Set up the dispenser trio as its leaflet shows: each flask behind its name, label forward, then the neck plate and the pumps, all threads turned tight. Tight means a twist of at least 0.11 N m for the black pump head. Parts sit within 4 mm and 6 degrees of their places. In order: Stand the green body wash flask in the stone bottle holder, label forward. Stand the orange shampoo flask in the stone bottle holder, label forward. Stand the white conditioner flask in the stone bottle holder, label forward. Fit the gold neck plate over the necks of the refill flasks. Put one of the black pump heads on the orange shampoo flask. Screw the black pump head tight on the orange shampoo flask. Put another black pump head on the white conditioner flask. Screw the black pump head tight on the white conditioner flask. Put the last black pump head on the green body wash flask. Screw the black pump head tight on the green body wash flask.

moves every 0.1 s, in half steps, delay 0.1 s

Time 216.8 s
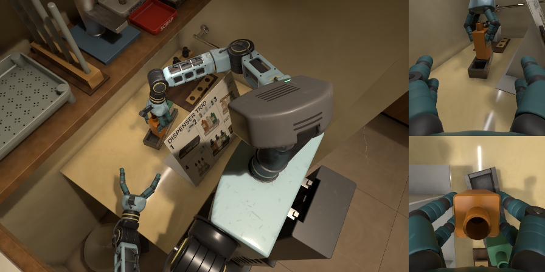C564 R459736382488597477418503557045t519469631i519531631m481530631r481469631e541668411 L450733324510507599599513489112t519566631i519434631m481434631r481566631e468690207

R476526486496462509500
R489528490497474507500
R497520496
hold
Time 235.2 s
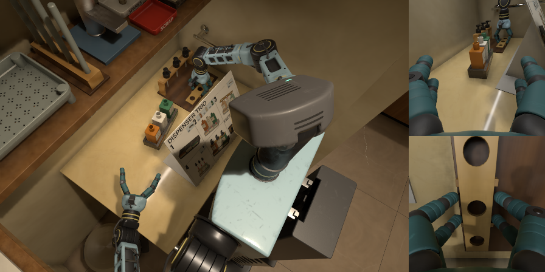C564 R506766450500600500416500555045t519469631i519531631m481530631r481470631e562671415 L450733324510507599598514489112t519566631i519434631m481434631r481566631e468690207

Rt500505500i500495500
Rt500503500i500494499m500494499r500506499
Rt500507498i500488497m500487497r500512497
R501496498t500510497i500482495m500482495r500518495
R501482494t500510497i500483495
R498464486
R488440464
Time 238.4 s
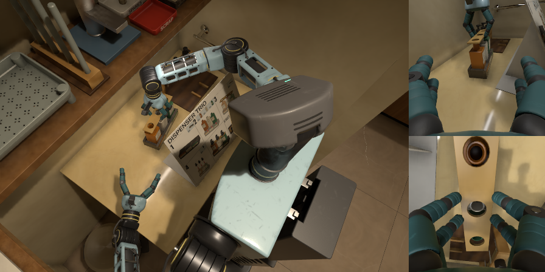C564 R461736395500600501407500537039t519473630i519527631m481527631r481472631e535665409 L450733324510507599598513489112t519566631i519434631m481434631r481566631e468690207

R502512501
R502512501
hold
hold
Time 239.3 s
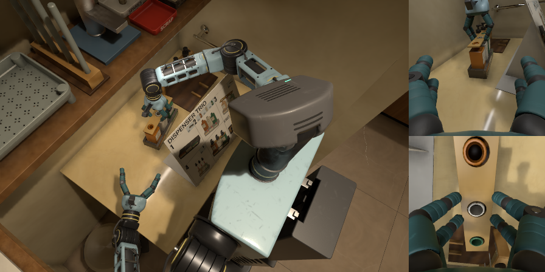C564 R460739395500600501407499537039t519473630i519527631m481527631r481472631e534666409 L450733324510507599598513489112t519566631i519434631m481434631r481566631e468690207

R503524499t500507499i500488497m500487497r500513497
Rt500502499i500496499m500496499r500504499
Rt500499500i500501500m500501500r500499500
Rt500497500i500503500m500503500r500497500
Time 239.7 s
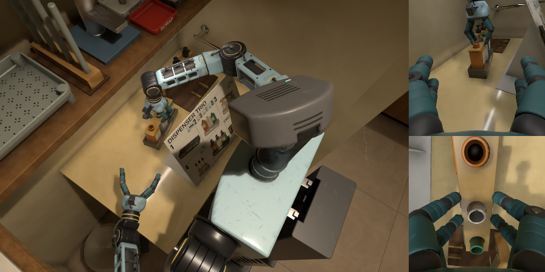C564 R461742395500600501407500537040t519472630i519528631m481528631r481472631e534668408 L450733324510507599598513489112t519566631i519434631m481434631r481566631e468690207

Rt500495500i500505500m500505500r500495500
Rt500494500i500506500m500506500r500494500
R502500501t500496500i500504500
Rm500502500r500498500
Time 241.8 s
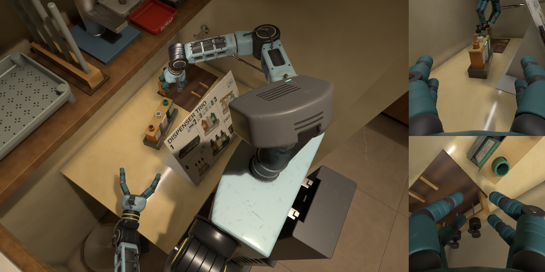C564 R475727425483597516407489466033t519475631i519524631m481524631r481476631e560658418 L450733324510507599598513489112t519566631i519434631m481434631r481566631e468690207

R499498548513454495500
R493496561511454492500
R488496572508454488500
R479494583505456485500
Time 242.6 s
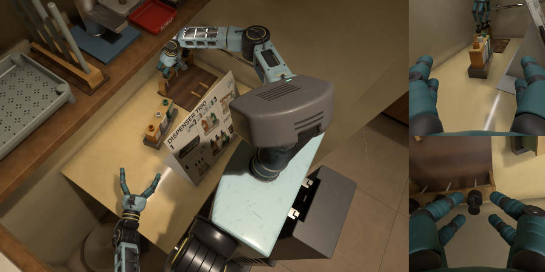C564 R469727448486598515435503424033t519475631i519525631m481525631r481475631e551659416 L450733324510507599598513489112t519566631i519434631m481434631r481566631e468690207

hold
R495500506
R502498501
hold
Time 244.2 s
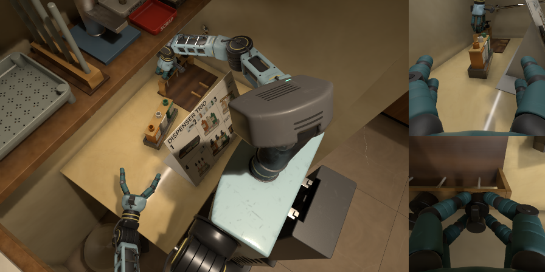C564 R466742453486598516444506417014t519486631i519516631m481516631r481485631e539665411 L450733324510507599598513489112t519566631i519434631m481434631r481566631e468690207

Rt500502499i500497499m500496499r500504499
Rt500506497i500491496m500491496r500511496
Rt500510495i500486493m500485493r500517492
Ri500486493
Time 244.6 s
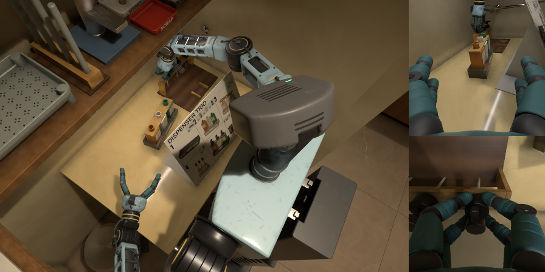C564 R465742453486598516444506417011t519487631i519514631m481514631r481487631e539665411 L450733324510507599598513489112t519566631i519434631m481434631r481566631e468690207

Ri500486494
R504492497507500503500r500514494
R506480492522500510500
R509466486534500516500
R513454477541500521500t499505498i500491497m500492497r500509497
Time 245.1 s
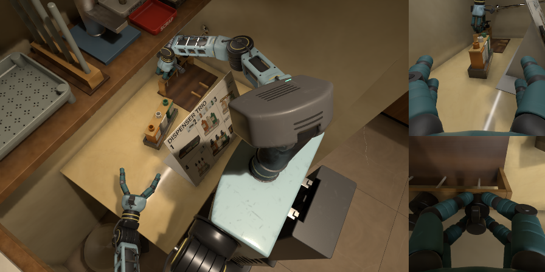C564 R465741453485597520444508418010t519488630i519514630m481513630r481488630e541665412 L450733324510507599598513489112t519566631i519434631m481434631r481566631e468690207

R517446468537500520500
R517438464526500515500t499507498i500489496m500490496r500510496
R516432466515500509500t500508497i500487495m500488495r500513494
R513426468t500509496i500485494m500487494r500514493
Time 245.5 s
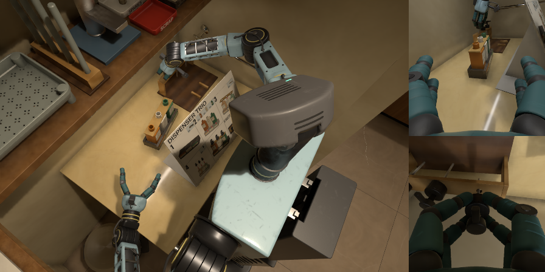C564 R468733449475588540442519421010t519488630i519514630m481513630r481488631e553660417 L450733324510507599598514489112t519566631i519434631m481434631r481566631e468690207

R514424471500498500500r500514494
R516426470495496496500t499508497
R523446456492492494500
R531478429488490492500
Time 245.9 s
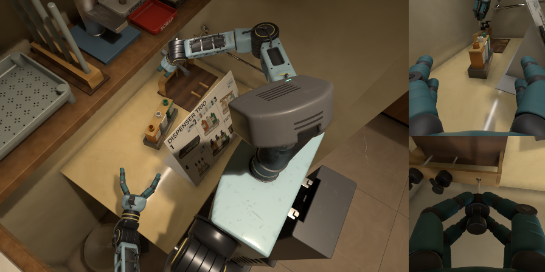C564 R470721444473587541443520421010t519488630i519514630m481513630r481489630e559656418 L450733324510507599598513489112t519566631i519434631m481434631r481566631e468690207

R540502402486488493500e528492502
R541504385484488492500e528490502
R540488377484486492500
R534464377482486491500
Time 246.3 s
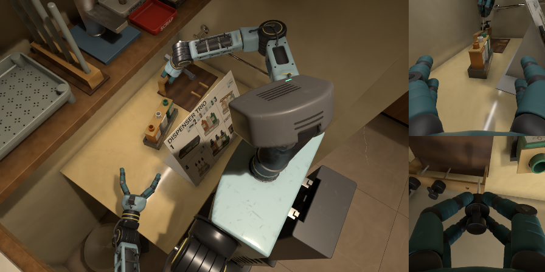C564 R475719431474590534448517416010t519488630i519514630m481513630r481488630e564654418 L450733324510507599598513489112t519566631i519434631m481434631r481566631e468690207

R521448375482484491500
R503442376480484491500
R479450375482484491500
R454464377484486492500
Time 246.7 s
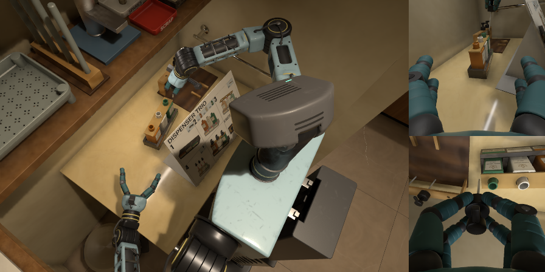C564 R479712411474594524456511411010t519488630i519514630m481513630r481488630e566652419 L450733324510507599598514489112t519566631i519434631m481434631r481566631e468690207

R433482380487490494500e391492486
R417494386489492495500
R413510393493494497500
R418522402494494499500
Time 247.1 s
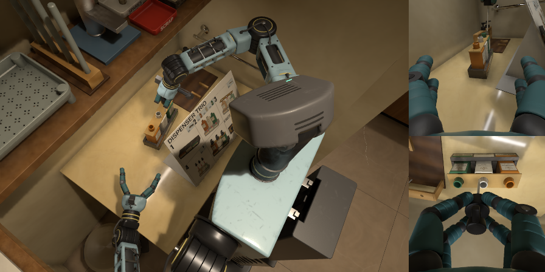C564 R469708391477596515462505408010t519488630i519514630m481513630r481488630e551651417 L450733324510507599598513489112t519566631i519434631m481434631r481566631e468690207

R437526422
R463518452497498501500
hold
R498502495
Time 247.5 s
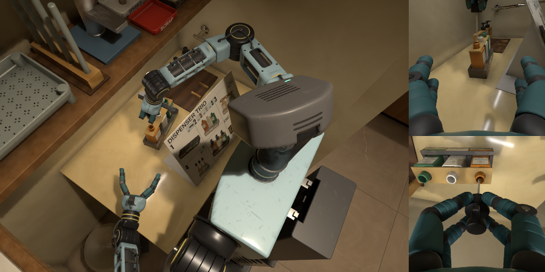C564 R458712378478597512464504407010t519488630i519514630m481513630r481489630e535653411 L450733323510507599599513489112t519566631i519434631m481434631r481566631e468690207

Rt499505498i501490496m501492497r501508497
hold
R502500501
R502504501504500502500
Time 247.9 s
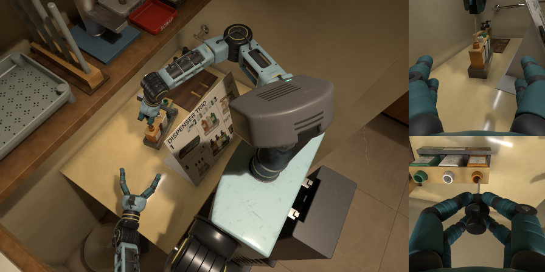C564 R457712377477597512464503407010t519487630i519514630m481513630r481488630e534653411 L450733324510507599598513489112t519566631i519434631m481434631r481566631e468690207

R501512503506500501500
R500528504
R497544505504500497500
R492562507499500493500
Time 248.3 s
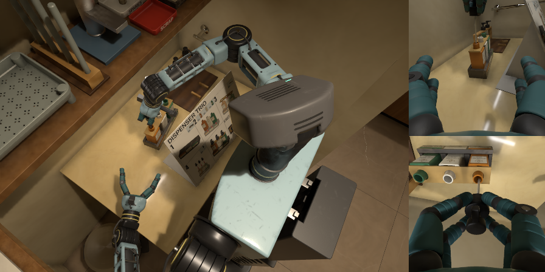C564 R457714377477596515464505407010t519487630i519514630m481513630r481488631e534654411 L450733323510507599598513489112t519566631i519434631m481434631r481566631e468690207

R489574508494500489500e478524485
R489582508493500488500t500507498i501488495m501490496r501510496
R492582507492500489500t500508497i501487494m501489495r501512495
R496570503494500493500t500509496i501485493m501487494r501513494
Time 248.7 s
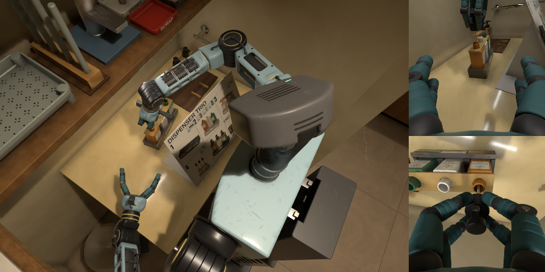C564 R455725379482598513464506407010t519487630i519514630m481513630r481488631e531658408 L450733324510507599599513489112t519566631i519434631m481434631r481566631e468690207

R500556500
R502540501m501488495
R503530499m501488495
R504518500t499505498i501490496m501493497r501508497
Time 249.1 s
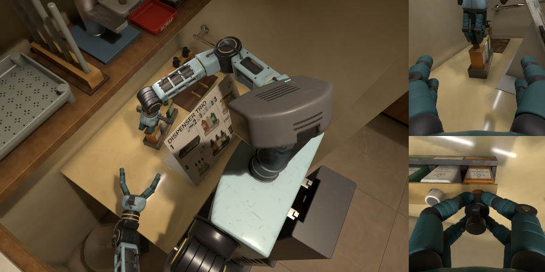C564 R454736379486598510464505407009t519488630i519514630m481512630r481488630e529662406 L450733324510507599598513489112t519566631i519434631m481434631r481566631e468690207

Ri501490496r501508497
Rt499506498i501489496m501492497r501509497
R502504501t499507498i501487495m501490496r501511496
Rt499508497i501486494m501488495r501513495
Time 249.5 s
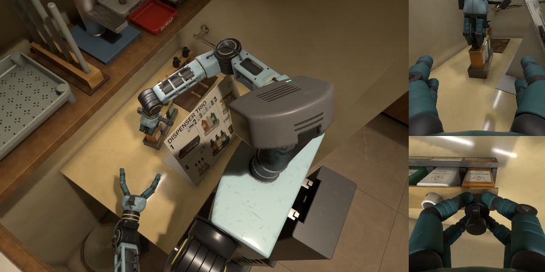C564 R454738379485598510464504407010t519488630i519514630m481513630r481488630e529663406 L450733323510507599598513489112t519566631i519434631m481434631r481566631e468690207

Rt500509497i501485494m501487495r501513494
R502504501500502500500m501488495r501513494
R502502501500508500500i501485494r501513495
R502502501500518500500t499508497i501485494m501488495r501513495
R502504501500532500500
R503504499500542500500
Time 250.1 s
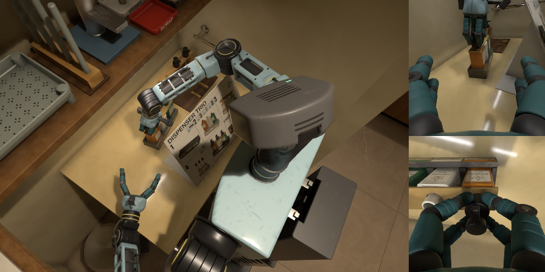C564 R454738379486598511461504408009t519488630i519514630m481513630r481489630e529664406 L450733323510507599598513489112t519566631i519434631m481434631r481566631e468690207

R503504499500546500500
R503504499500542500500t500504499i500492497m500494498r500506498
R503502499500532500500t501500500i500501500m500499500r500500499
R502504501498520499500t500498500i500502500m500502500r500498500
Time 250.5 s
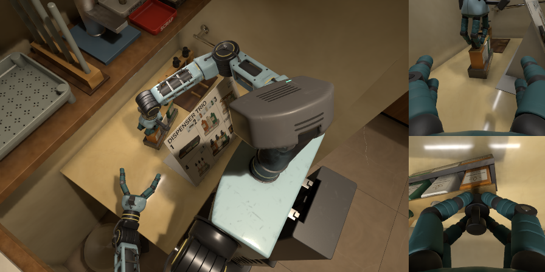C564 R454738379489598514441505420010t519488630i519514630m481513630r481488630e527665405 L450733323510507599598513489112t519566631i519434631m481434631r481566631e468690207

R502504501493510497500t500496500i500504500m500504500r500496500
R501504503486502491500t499499500i500501500m500501500r500499500
R498502504476498484500t500498500i500503500m500503500r500498500
R499500502475474482500t500498500i500503500m500502500r500498500
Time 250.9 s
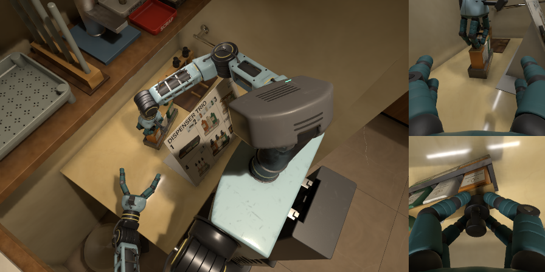C564 R454738379492599511434503425016t519484630i519517630m481516630r481485631e526666404 L450733323510507599599513489112t519566631i519434631m481434631r481566631e468690207

R502498501483440485500e490498493
R503498499493406492500i500501500
R504498500499388497500t500498500m500501500r500497500
R503498499500380500500t500498500m500502500
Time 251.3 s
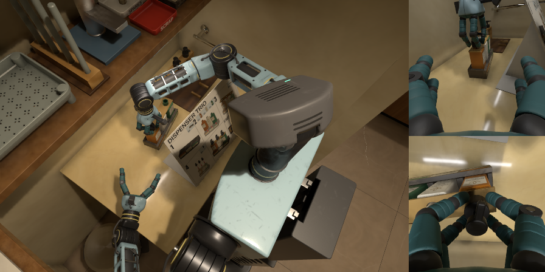C564 R454738379500600500456500410020t519483631i519519630m481518630r481483631e525666403 L450733324510507599598513489112t519566631i519434631m481434631r481566631e468690207

R503498499500378500500t500498501i500501501m500502501e494488499
R503498499500378500500m500502501r500498501
R502498501500378500500
R502498501500386500500t499505500i500496500m500496500r500504500
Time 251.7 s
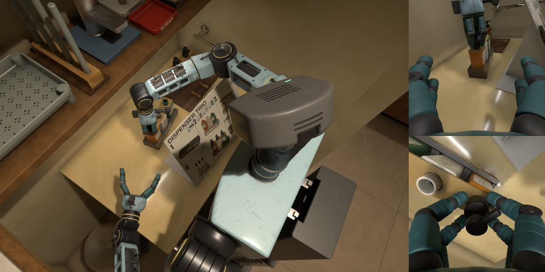C564 R454738379500600500522500403024t519480631i519520631m481520631r481480631e525664403 L450733323510507599599513489112t519566631i519434631m481434631r481566631e468690207

R502500501500400500500t499506500i500495500m500495500r500506500
R502500501502426501500t500506500i500495500m500495500
Rt500506500i500495500m500495500r500505500
R502498501500482500500t500500499i500495500m500499500r500505500
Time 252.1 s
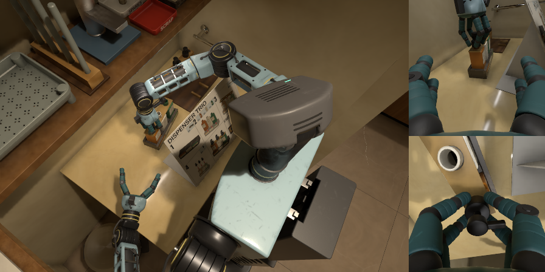C564 R454738379500600500573500431014t518486631i519516631m481516631r481484631e524664403 L450733324510507599598513489112t519566631i519434631m481434631r481566631e468690207

Ri500501500m500501500r500506500
Rt500505498i500496498m500495498r500505498
Rt500510497i500490496m500488496r500509496
R503500499499508502500t500510497i500487495m500486495r500511494
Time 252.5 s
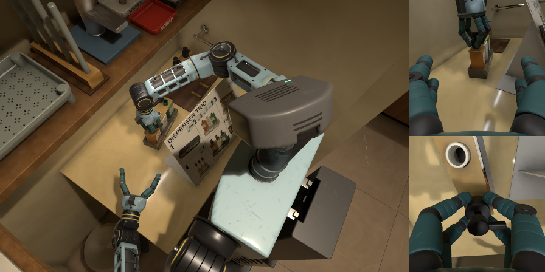C564 R454738379500600500578500437012t519487631i519515631m481516631r481488632e524664403 L450733323510507599598513489112t519566631i519434631m481434631r481566631e468690207

R503500499501544503500t500507498
R503500499502588501500e499502497
R503500499500620500500
R503500499500636500500t499508497i500487495m500487495r500512495
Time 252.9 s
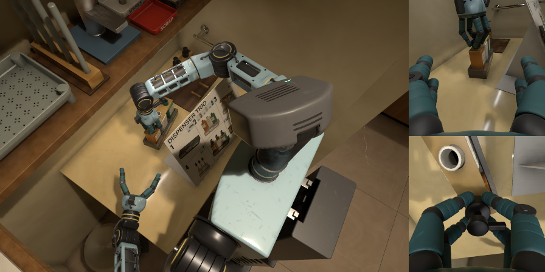C564 R454739379500600500564500423009t519489631i519514631m481514631r481488631e525664403 L450733323510507599598513489112t519566631i519434631m481434631r481566631e468690207

R503500499499640502500t499510496i500486494m500486494r500514494e498502499
R503500499500642500500t499511495i500485493m500484493r500515493
R503500499499642502500
R501500498500642500500
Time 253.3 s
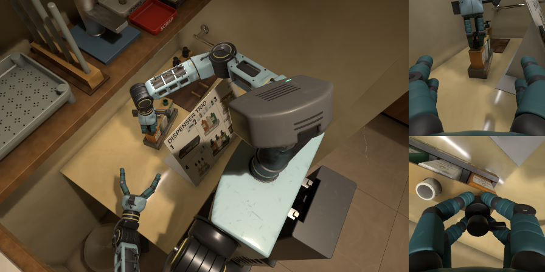C564 R454739379500600501492500400008t519489630i519513630m481514631r481489630e525665403 L450733324510507599598513489112t519566631i519434631m481434631r481566631e468690207

R501500498499642502500
R501500498499642502500e499508497
R502500501499642502500
R502500501500640500500
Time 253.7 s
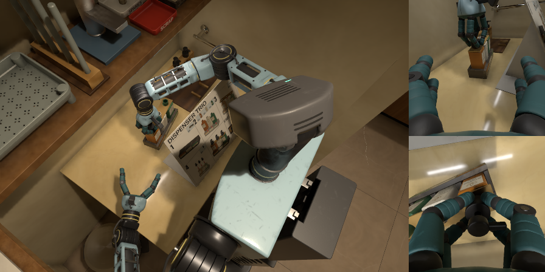C564 R454739379500600500423500436007t519490630i519513630m481514631r481489630e525667403 L450733323510507599598513489112t519566631i519434631m481434631r481566631e468690207

R502500501498640499500
R500500500499642502500e497508496
R500500500499642502500
R500500500499642502500
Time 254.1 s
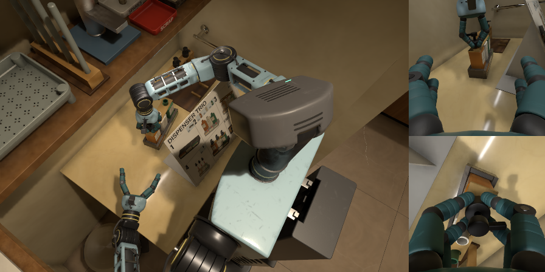C564 R454739379500600500401500510007t519490630i519513630m481514631r481489630e525668402 L450733323510507599598513489112t519566631i519434631m481434631r481566631e468690207

R502500501500642500500
R502500501500642500500
R502500501500642500500e502510496
R503500499499640502500
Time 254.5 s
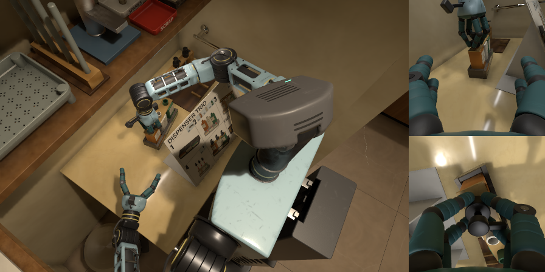C564 R454739379500600500438500579007t519490630i519513630m481514631r481489630e526670402 L450733324510507599598513489112t519566631i519434631m481434631r481566631e468690207

R503500499499640502500
R503500499500642500500e502510496
R504500502500642500500
R502500501502636501500t500510496r500514494
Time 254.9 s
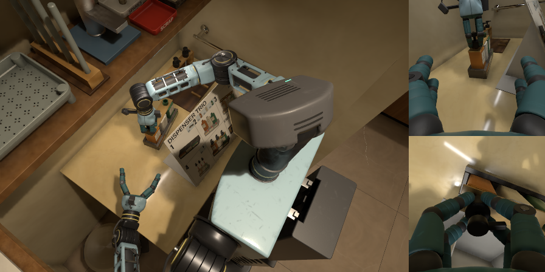C564 R454739379500600500513500599007t519490630i519513630m481514631r481489630e526672402 L450733323510507599598513489112t519566631i519434631m481434631r481566631e468690207

R502500501502608501500t500505498i500491496m500490496r500508496
R503500499500574500500t499495500i500502499m500501499r500497499
R504498500500536500500t499488501i500509501m500509501r500489501
R504498500500500500500t499492501i500506501m500506501r500493501
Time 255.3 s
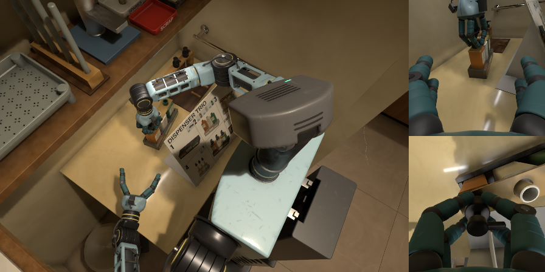C564 R454739379500600500571500571009t519488630i519513630m481514631r481487630e527674401 L450733323510507599598513489112t519566631i519434631m481434631r481566631e468690207

R504498500500452500500t500494501i500506501m500506501r500493501e500490504
R504498500500406500500t500498500m500502500r500497500
R504498502500376500500i500501500r500499500
R504498502500362500500t500501500
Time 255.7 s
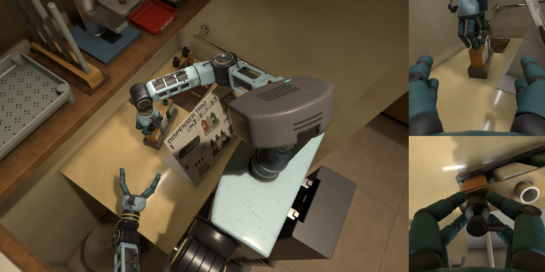C564 R454739379500600500559500581025t519479631i519520631m481521631r481479631e527673401 L450733324510507599598513489112t519566631i519434631m481434631r481566631e468690207

R504500502500358500500t500501500e496484503
R503500499500358500500
R502498501500358500500
R503498499500358500500
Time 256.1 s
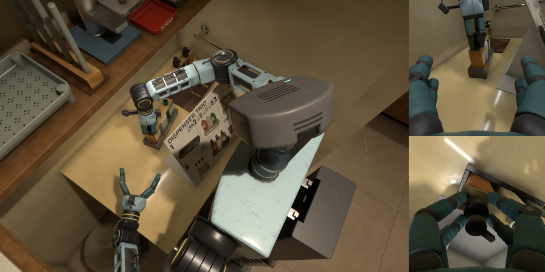C564 R454739379500600500484500599025t519480631i519521631m481521631r481479631e526671402 L450733323510507599598513489112t519566631i519434631m481434631r481566631e468690207

R502498501500358500500e495486502
R503500499500358500500
R504500502500358500500
R503498499498356499500
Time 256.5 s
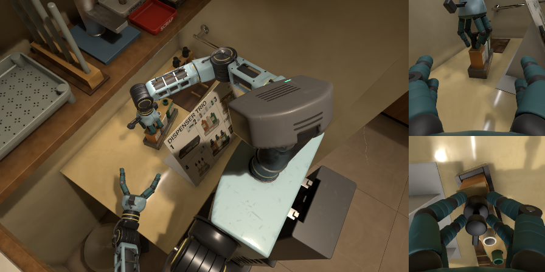C564 R454739379500600501418499557025t519480631i519521631m481521631r481479631e526669402 L450733323510507599598513489112t519566631i519434631m481434631r481566631e468690207

R502498501500356500500
R503498499500358500500e494488499
R503500499500358500500
R503498499500358500500
